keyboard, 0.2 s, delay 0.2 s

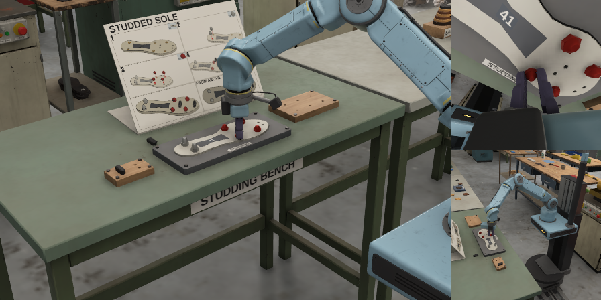R 16 690 1453, 0 100 0, -6 0 100, 16. Base. Camera 1608, -1 45 89, 100 3 0

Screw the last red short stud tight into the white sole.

> a3 w3 e24 x16
